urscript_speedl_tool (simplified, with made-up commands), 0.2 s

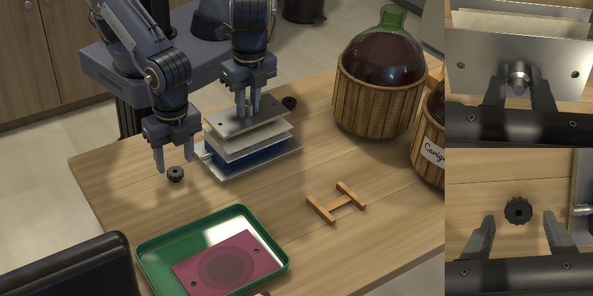R -101 780 876, 0 100 0, 85 0 52, 55. L 52 712 971, 1 100 0, 85 0 53, 24. Camera 835, 0 65 76, 100 0 0

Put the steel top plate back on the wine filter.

right: speedl(in_tool([0.003, 0.001, 0.075, 0.00, 0.00, 0.00]), a=5)
right: rq_move(128)
left: speedl(in_tool([-0.005, -0.002, 0.048, 0.00, 0.00, 0.00]), a=5)
left: rq_move(255)
